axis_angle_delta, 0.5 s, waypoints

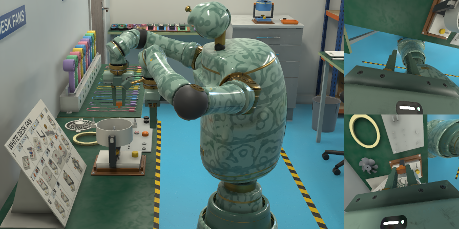R 452 -153 206, 0 -1 -100, -99 17 0, 23. L 367 184 242, -1 0 -100, -18 -98 1, 26. Base. Camera 577 1683 807, -17 -93 -33, -98 17 1

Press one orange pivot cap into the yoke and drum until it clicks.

right position: 3.6 16.8 0.8; rotation: 0.81 -0.24 -0.54 0.6; gripper: 0.0
left position: 0.0 0.0 0.0; rotation: -1.00 0.05 0.03 0.1
base: 0.0 0.0 0.0
